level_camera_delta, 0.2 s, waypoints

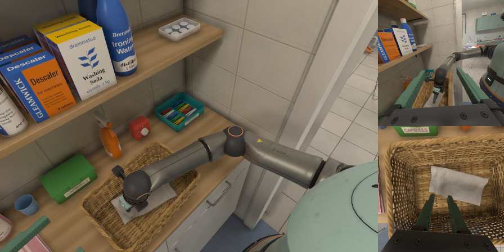R -182 733 337, -23 95 21, 76 4 65, 33. L -218 411 130, 54 7 84, 84 4 -55, 80. Camera 1725, 0 73 68, 100 1 0

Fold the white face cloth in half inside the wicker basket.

R487532496497502498498 L500500500500500500500
